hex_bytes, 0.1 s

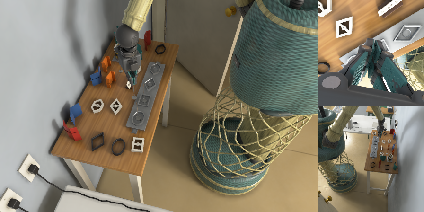R -111 819 760, -1 100 -1, 88 1 47, 2. Base. Camera 1811, 1 80 60, 100 -1 0

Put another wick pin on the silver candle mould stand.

8A6920803800800800FFF800800800
